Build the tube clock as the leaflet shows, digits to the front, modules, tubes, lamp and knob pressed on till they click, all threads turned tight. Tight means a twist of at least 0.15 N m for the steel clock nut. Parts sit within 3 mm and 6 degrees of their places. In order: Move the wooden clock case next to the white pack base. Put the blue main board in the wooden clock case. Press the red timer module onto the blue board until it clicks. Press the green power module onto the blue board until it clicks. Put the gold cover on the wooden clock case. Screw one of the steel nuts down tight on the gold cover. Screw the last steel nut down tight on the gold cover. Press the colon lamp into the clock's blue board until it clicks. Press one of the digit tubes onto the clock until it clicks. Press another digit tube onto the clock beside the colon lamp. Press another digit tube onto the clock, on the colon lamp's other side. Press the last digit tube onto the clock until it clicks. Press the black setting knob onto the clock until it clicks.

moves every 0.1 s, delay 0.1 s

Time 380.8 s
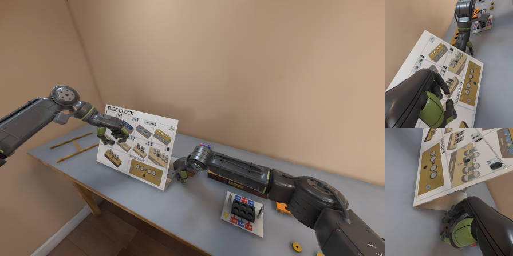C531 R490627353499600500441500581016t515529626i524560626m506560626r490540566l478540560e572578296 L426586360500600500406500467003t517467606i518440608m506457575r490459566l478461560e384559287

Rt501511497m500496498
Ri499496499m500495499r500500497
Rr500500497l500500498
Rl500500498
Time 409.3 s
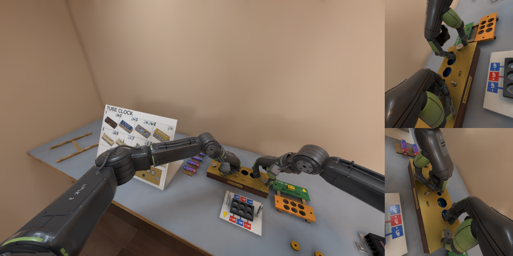C531 R571617345500600500466500594029t512522625i523566625m506566625r490540566l479540559e624568262 L541624356503600502406503466000t518460601i520445602m507456572r490459564l479460558e447575322

R513500484t503504500
R522500502t499500500
R528501509
R529502509m498491497
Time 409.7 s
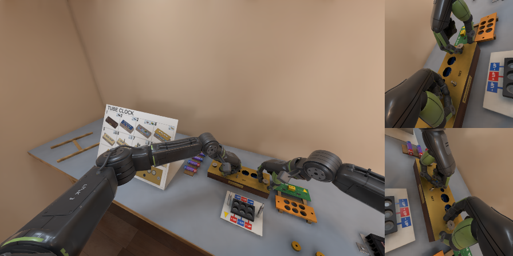C531 R576616341499600501466499594027t517529624i524568625m507573627r490540566l479540559e628568256 L542624356503600501406503466000t518459601i520445602m507456572r490459564l479460558e448575322

R511502517t499499500m499493497
R491502524i498491499m500499500
R481500516i499497500
R481500501
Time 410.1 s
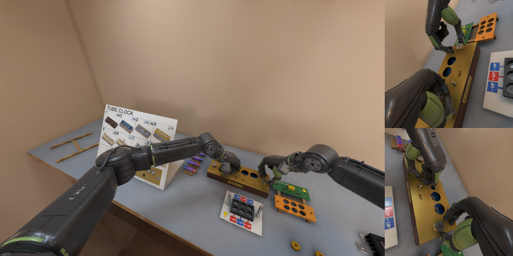C531 R578617348499600500466500594024t515527624i524566625m506565625r490540566l479540559e625569259 L542624356503600502406503466000t518460601i520445602m507456572r490459564l479460558e447575322

R480500496i500501500m500501500
R480500495t506505500e498499504
R485500483t509509500e504496494
R497500473t508512499
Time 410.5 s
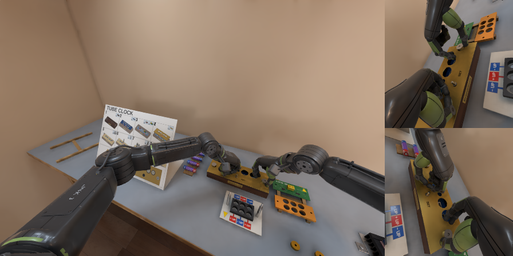C531 R571617345500600500466500594030t513522625i524566625m506566625r490540566l479540559e624569262 L541624356503600502406503466000t518460601i520445602m507456572r490459564l479460558e447575322

R513500484t502504499
R521500503t499500500
R528501510t498498500m500496499
R529501509m499491498
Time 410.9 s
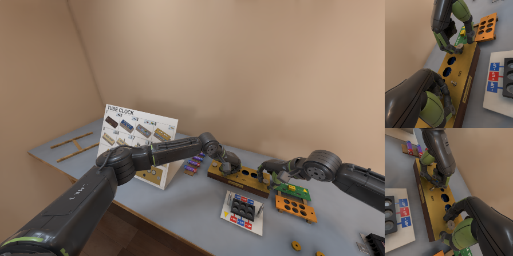C531 R576616341499600501466499594027t516529624i524568626m507573627r490540566l479540559e628568256 L542624356503600501406503466000t518459601i520445602m507456572r490459564l479460558e448575322

R512501517i499495499m499493498
R491501524i498491499m500498500
R480500516m500501500
R481500501i500499500
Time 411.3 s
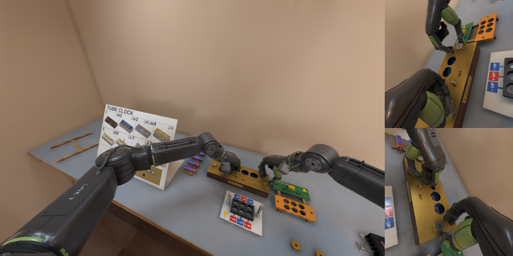C531 R578617348499600500466500594023t515527624i523566625m506565625r490540566l479540559e625568259 L542624356503600502406503466000t518460601i520445602m507456572r490459564l479460558e447575322

R480500496i500501500
R480500496t506505500
R486500490t510509500
R496500485t509512499
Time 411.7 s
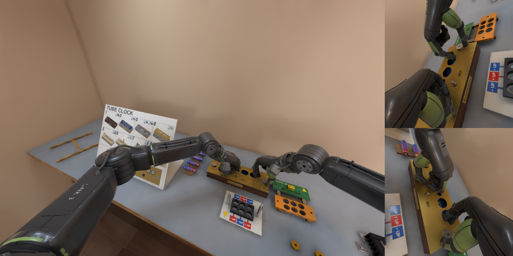C531 R571616346500600500466500594030t513521625i523566625m506566625r490540566l479540559e624569262 L541624356503600502406503466000t518460601i520445602m507456572r490459564l479460558e447575322

R502500488t502504499
Rt499500500
Rt497498500
hold
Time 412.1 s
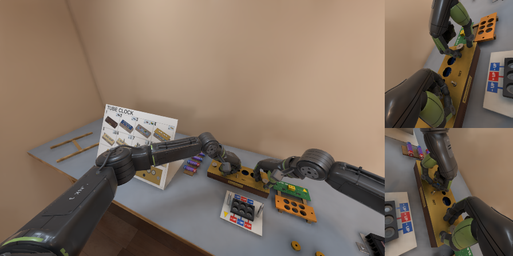C531 R571616342500600500466500594023t516528624i523566625m506566625r490540566l479540559e626569259 L542624356503600501406503466000t518460601i520445602m507456572r490459564l479460558e447575322

R500499501
R502491502e501493500
R505483504e502489499
R508480506
R511483507
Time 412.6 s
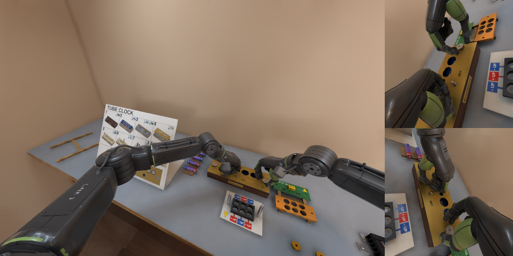C531 R572613342500600500466500594024t515528624i523566625m506566625r490540566l479540559e626566259 L542624356503600501406503466000t518460601i520445602m507456572r490459564l479460558e447575322

R508490505
hold
hold
hold
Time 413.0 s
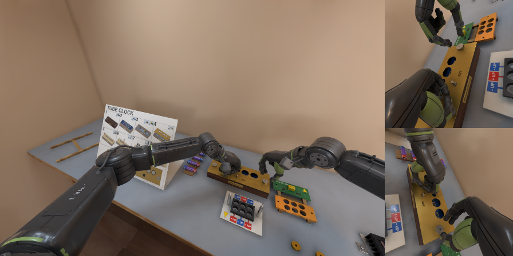C531 R576608344500600500466500594024t515528624i523566625m506566625r490540566l479540559e627564258 L542624356503600501406503466000t518460601i520445602m507456572r490459564l479460558e447575322

hold
hold
R499501501
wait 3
Rt500498501i500502501m500499500
Rt500490502i499512502m499493496
Rt500477502i496526502m499482478
Rt500467499i494533498m499480462
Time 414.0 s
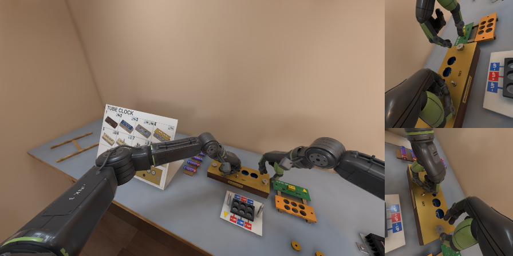C531 R575608344500600500466500594027t515525625i523569626m506565624r490540566l479540559e627565258 L542624356503600501406503466000t518460601i520445602m507456572r490459564l479460558e447575322

Rt500469497i494528496m499487459
Rm501494471
Rm501498490
Ri498501499m501499495
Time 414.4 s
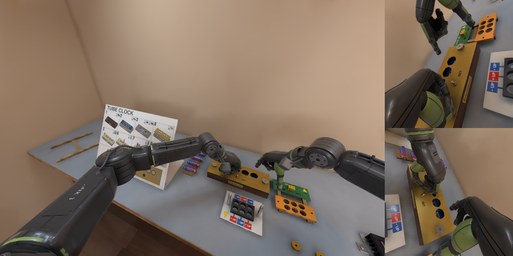C531 R575608344500600500466500594070t515490624i517605624m505545580r490540566l479540559e627565258 L542624356503600501406503466000t518460601i520445602m507456572r490459564l479460558e447575322

Ri499500500
R499501502501497500500t500515501i499489501
R500503502501492500500t501516501i500482498
R500505501500487500500t501515499m500500499
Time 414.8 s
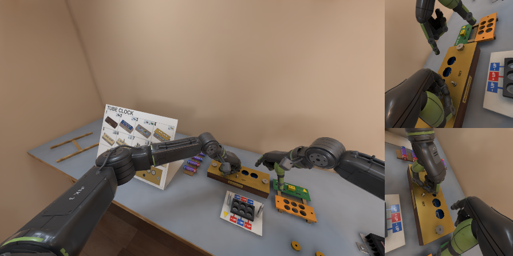C531 R575608344500600501465499594069t515490624i515604624m506544575r490540566l479540559e627565258 L542624356503600501406503466000t518460601i520445602m507456572r490459564l479460558e447575322

R500506501500484500500t500509493i500486487
R499507502500483500500t501511486i501488485
R500507502500482500500t500510484i501489487
R500507502500482500500t501511488i501490494
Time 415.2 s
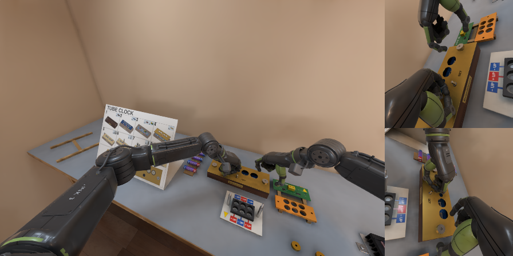C531 R576611344500600501445499583038t516509618i516580614m506544574r490540566l479540559e626567259 L542624356503600502406503466000t518460601i520445602m507456572r490459564l479460558e447575322

R500507501500482500500t500507496i500502500
R500505501500484500500t500504498i500499499m500500499r500500499l500500499
R500504501500488500500t500504499i500496499m500500501r499500500l500500501
R500503501500493499500i501494499m500500501r499500500
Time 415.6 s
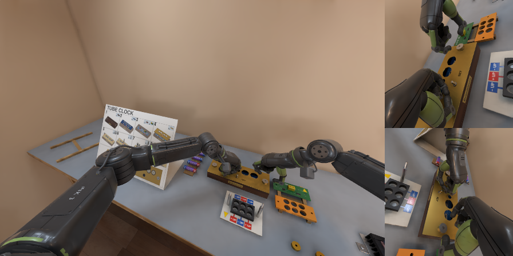C531 R576614344499600501425499566025t516519607i516576608m506544574r490540566l479540559e624569261 L542624356503600501406503466000t518460601i520445602m507456572r490459564l479460558e447575322

R499501502500497499500m500500501r500500501
Rt500502500
R500500501
Rt500499500i500499500
